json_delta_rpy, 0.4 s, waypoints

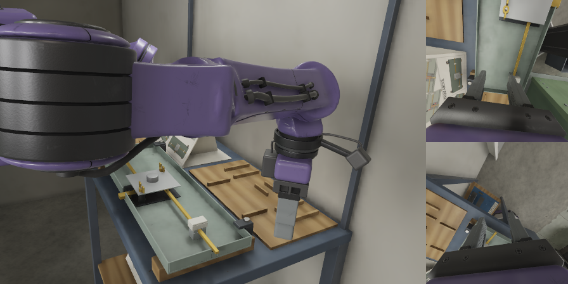R 438 -434 172, 0 0 -100, -71 -71 0, 49. L 395 146 150, 1 -1 -100, -100 3 -1, 48. Base. Camera 92 -778 483, 47 80 -36, 87 -49 5

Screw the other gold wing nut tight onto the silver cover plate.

{"right": {"position": {"x": -0.5, "y": 0.0, "z": 0.1}, "rotation": {"roll": -0.4, "pitch": -0.2, "yaw": -0.1}}, "left": {"position": {"x": -1.8, "y": 94.5, "z": 18.3}, "rotation": {"roll": 0.6, "pitch": 0.4, "yaw": -0.2}}, "base": {"forward": -0.9, "left": 0.0, "turn_left": 0.0}}
